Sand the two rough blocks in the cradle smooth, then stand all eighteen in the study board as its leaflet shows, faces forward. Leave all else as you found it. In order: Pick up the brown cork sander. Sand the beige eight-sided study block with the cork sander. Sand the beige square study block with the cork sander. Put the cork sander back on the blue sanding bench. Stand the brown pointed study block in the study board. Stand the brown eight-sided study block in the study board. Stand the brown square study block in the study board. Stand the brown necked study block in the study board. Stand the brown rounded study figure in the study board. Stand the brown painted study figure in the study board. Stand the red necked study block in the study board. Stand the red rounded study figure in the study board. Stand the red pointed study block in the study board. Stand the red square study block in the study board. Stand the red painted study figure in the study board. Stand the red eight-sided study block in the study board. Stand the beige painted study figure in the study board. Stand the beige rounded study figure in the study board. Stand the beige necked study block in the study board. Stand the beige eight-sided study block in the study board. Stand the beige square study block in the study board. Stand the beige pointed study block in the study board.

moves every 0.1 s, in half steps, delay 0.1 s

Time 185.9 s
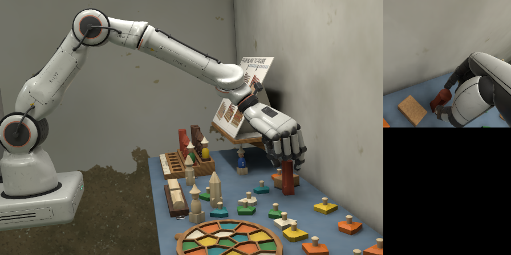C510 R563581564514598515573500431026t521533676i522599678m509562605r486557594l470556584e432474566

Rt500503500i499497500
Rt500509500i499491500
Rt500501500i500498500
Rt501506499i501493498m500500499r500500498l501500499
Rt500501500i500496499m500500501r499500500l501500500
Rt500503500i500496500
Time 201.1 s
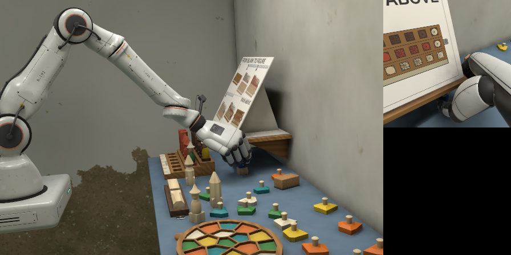C510 R535591624534583544579500439009t521545676i522587678m509562601r486557590l470556581e415471578

Rm500500496r500501496l501501497
Rt501513497m500500496r500501496l500501497
hold
R496498496m500500496r499501496l500500497
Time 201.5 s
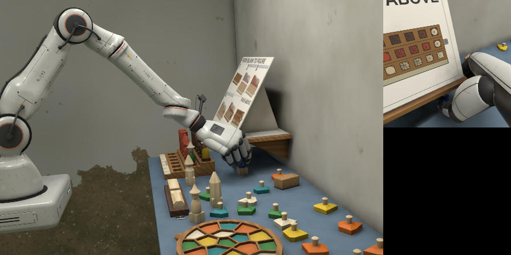C510 R535591624534583544579500439009t521545676i522587678m509562595r486558585l470558577e415471578

R486494484500508500500m500500496r499501496l500501497
R476490470500518500500
R466492462500522500500m500501497r500502498l500501498
R461496454500522500500
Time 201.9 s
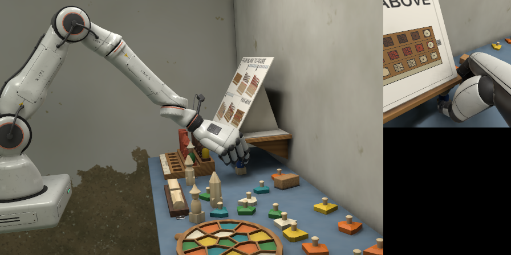C510 R532590620538583541574500433009t521545676i522588678m509562591r486559581l469559573e411469578

R461494452500520500500
R461490454500520502500t502513497m500501499r499502499
R464478458500518502500
R470466464498514502500
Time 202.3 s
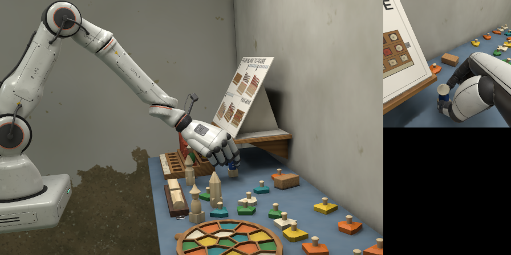C510 R524588610544582536562500422009t521545676i522588678m509564589r486561580l469559572e405465575

R476462472498510502500
R482462480500506500500
R490454490500504500500
R492442498500506502500
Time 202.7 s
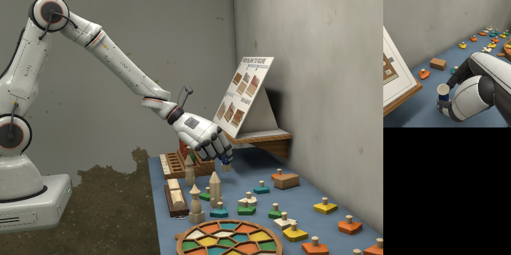C510 R520580605546582532557500418010t522545676i522588678m509564589r485561579l469559572e398461572

R484426510498514500500
R470422518498524500500
R462438526500532502500
R460460530500536502500
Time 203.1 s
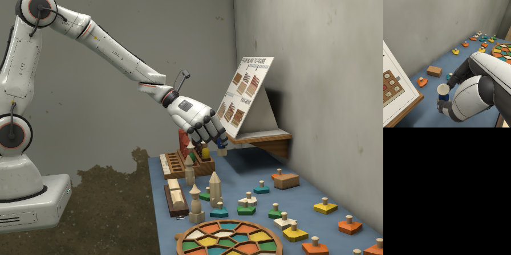C510 R514563608551583524542500409010t522545676i522588678m509564589r485561579l469559572e391458571

R460476532500536502500
R460484530500538502500
R460492530500538500500
R460496530500536500500
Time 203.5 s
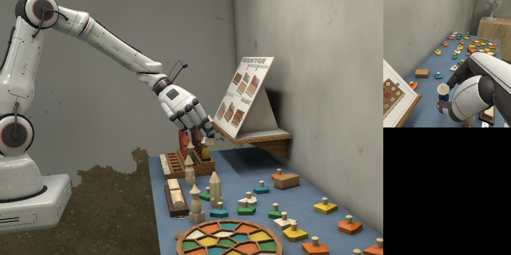C510 R507559613555583510518500402010t522545676i522588678m509564589r485561579l469559572e393461579

R460498530500536502500
R460500530500538502500
R462502530500538500500
R462500528500536500500
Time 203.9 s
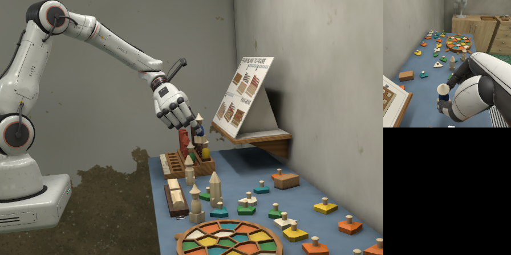C510 R497559620556583492486500401010t522545676i522588678m509564589r485561579l469559572e398466588

R462500528500536500500
R462500528500538500500
R464500528500538502500
R464502528500536502500
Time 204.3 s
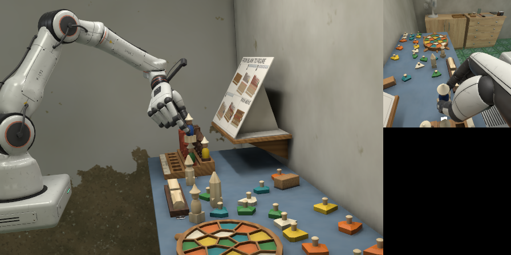C510 R488559626551583477459500409010t522545677i522588678m509564589r485561579l469559572e403473597

R464508528500536500500
R464516528500536500500
R468538524500534500500
R472560520500530500500
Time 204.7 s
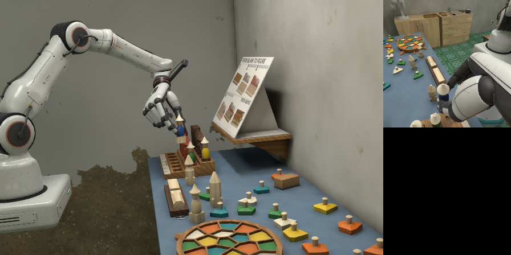C510 R480564631543583465436500423010t522545677i522588678m509564589r485561579l469559572e408482605

R482580512500518500500
R492582502
R498566498502500500500
R498540498
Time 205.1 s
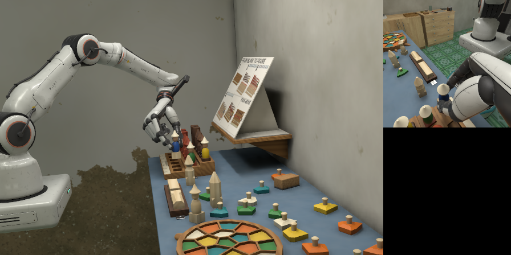C510 R478580633540582460430500429010t522545677i522588678m509564589r485561579l469559572e412490611

R498518498
hold
hold
hold
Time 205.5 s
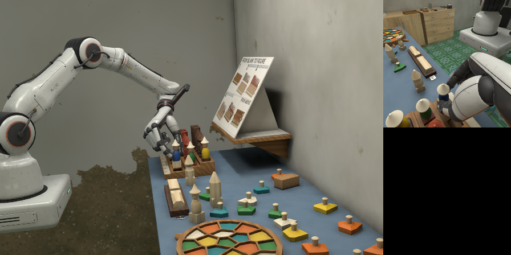C510 R478583633540583461430500428010t522545677i522588678m509564589r485561579l469559572e413490611

R500504498504502498500
R500510500506506496500
R498510498
R498508498
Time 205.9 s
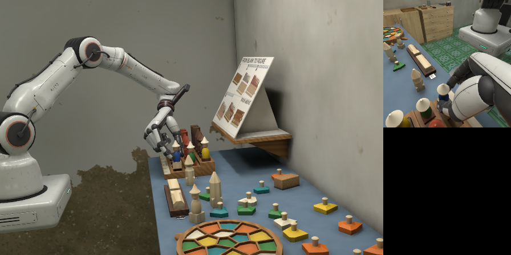C510 R478585633541583462428503430010t522545677i522588678m509564589r485561579l469559572e413490611

R498508498t503513496i501488497
R500510498
R500512498
R498512498
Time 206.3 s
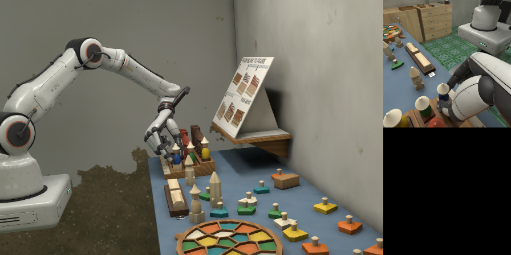C510 R478587633541583462428503430009t523546676i522589678m510564589r485561579l469559572e414492611

R498508498
R498506498
hold
hold
